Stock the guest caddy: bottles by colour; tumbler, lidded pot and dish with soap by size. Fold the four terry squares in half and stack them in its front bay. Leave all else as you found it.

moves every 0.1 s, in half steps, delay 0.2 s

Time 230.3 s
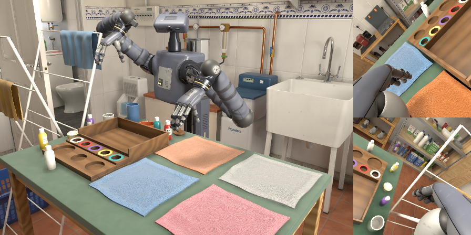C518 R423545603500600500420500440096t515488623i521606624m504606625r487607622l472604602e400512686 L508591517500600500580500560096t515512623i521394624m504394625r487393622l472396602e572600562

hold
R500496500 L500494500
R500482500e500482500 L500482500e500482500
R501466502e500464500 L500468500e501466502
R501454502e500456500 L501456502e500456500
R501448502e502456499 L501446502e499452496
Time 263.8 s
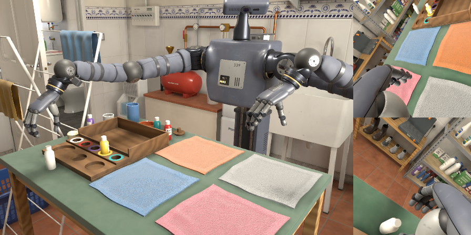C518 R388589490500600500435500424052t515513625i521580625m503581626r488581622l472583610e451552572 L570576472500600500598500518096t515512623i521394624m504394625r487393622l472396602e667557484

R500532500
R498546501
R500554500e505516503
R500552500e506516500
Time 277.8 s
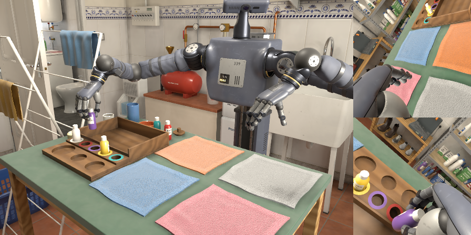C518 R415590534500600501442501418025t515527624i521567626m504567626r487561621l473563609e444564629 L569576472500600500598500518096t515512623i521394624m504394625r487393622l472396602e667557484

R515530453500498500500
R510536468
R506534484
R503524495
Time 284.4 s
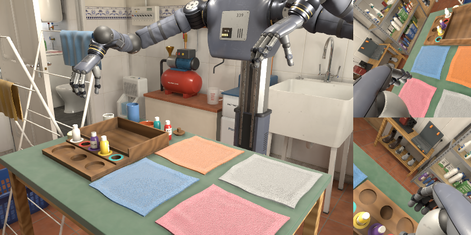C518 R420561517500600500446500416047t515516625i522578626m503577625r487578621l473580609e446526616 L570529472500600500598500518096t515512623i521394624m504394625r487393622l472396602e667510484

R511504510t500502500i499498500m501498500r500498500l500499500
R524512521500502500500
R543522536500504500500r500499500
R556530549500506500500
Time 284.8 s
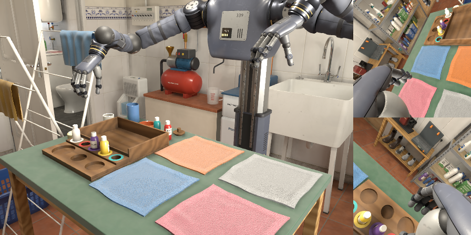C518 R421562518500600500446500416046t515516625i521577626m504577625r487578621l473579609e446526617 L569529472500600500598500518096t515512623i521394624m504394625r487393622l472396602e667510484

R566536555500506500500
R568536557500506500500
R568538557500506500500
R566538557502506499500
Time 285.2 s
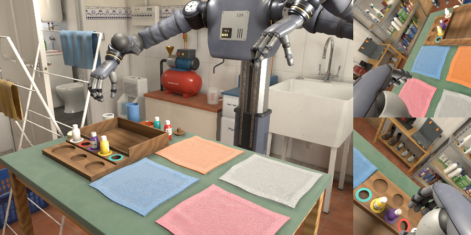C518 R435569529500600500442500418043t515518625i521576626m504576625r487577622l473579609e448528629 L569529472500600500598500518096t515512623i521394624m504394625r487393622l472396602e667510484

R566538557501506498500
R568538557499506498500
R568538557500506500500e515490542
R566538555502506499500e513492536
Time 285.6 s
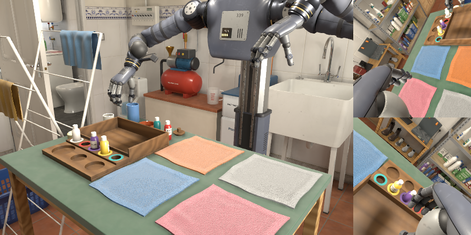C518 R448576541500600500439500421043t515518625i521576626m504576625r487577622l473579609e452527641 L570529472500600500598500518096t515512623i521394624m504394625r487393622l472396602e667510484

R561536552e514494531
R558534549500502500500
R549532547500502500500
R544532542
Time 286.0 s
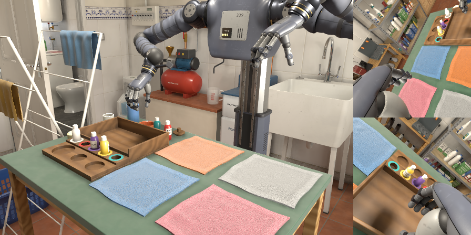C518 R464586554500600500436500423043t515518625i521576626m504576625r487577622l473579609e455526649 L570529472500600500598500518096t515512623i521394624m504394625r487393622l472396602e667510484

R540532541
R539532539
R531534531
R523536523
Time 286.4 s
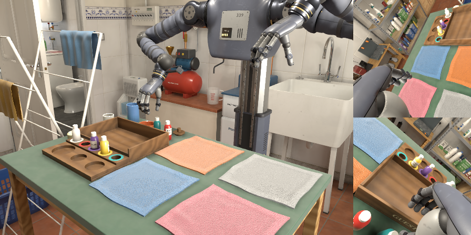C518 R474593564500600500435500424043t515518625i521576626m504576625r487577622l473579609e459525655 L570529472500600500598500518096t515512623i521394624m504394625r487393622l472396602e667510484

R511540512
R503544503
R500542500
R500538500
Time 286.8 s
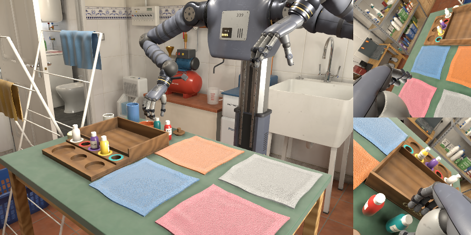C518 R478600568500600500435500424043t515518625i521576626m504576625r487577622l473579609e462527658 L570529472500600500598500518096t515512623i521394624m504394625r487393622l472396602e667510484

R500530500
R500520500
hold
hold
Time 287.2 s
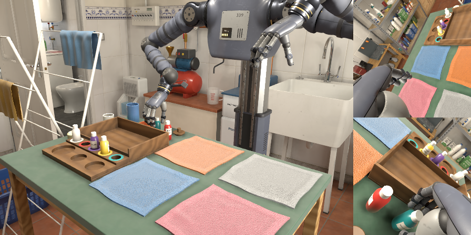C518 R478609568500600500435500424043t515518625i521576626m504576625r487577622l473579609e464532657 L570529472500600500598500518096t515512623i521394624m504394625r487393622l472396602e667510484

R500500500
hold
Rt500504500i500495500m500496500r500496500l500497500
Rt500512500i500489500m500489500r500488500l500489500
Rt500505499i500497499m500499499r500493500l500493500
Rt500502500i500497500m500498500r500498500l500499500
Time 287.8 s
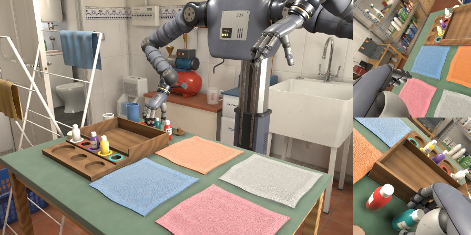C518 R478610568500600500435500424039t515520625i521573626m504573625r487575622l473577609e464532657 L570529472500600500598500518096t515512623i521394624m504394625r487393622l472396602e667510484

Rt500501500i500497500m500499500r500494500l500495500
Rt501508499i500493499m500495500r500496500l500496500
Rt501515497i500491498m500494499
Rt501517495i500490497r500497500l500496500
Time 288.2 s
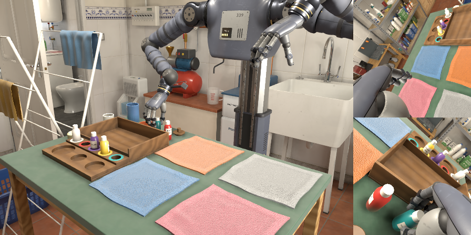C518 R478610568500600500435500424029t515525624i521568626m504569625r487566622l472569610e464532657 L570529472500600500598500518096t515512623i521394624m504394625r487393622l472396602e667510484

hold
Rt501516495i500489497m500494498r500497500l500496500
hold
Rt502515496
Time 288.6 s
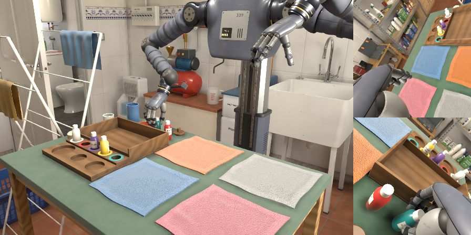C518 R478610568500600500435500424025t515528624i521567625m504568625r487562622l472564610e464532657 L570529472500600500598500518096t515512623i521394624m504394625r487393622l472396602e667510484

hold
R500498500
R500492500
R500484500
R500470500
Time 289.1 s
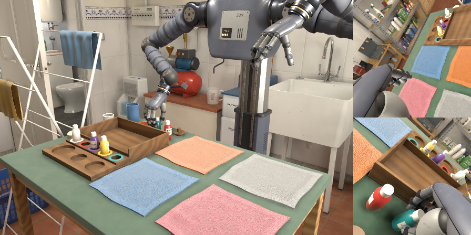C518 R478610568500600500435500424025t515527624i522567625m504567625r487561622l472563609e464532657 L570529472500600500598500518096t515512623i521394624m504394625r487393622l472396602e667510484

R498458499
R495452495
R492450492e482474494
R487448483
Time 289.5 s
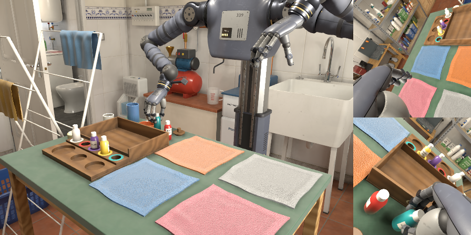C518 R478603568500600500435500424024t515527624i522566625m504567625r487561622l472563609e463529658 L570529472500600500598500518096t515512623i521394624m504394625r487393622l472396602e667510484

R483452475500498500500
R480464462500496500500
R476476448500494500500
R471488437500490500500
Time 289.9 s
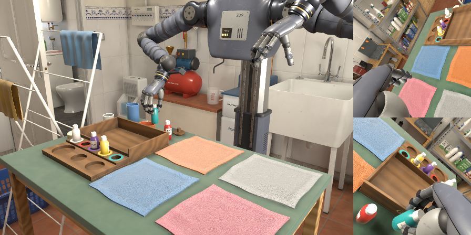C518 R475594565500600500435500424024t515527624i522566625m504567625r487561622l472563609e459525656 L570529472500600500598500518096t515512623i521394624m504394625r487393622l472396602e667510484

R468494432500490500500
R466498426500488500500
R465500422500486500500
R464502418498486501500e488524437
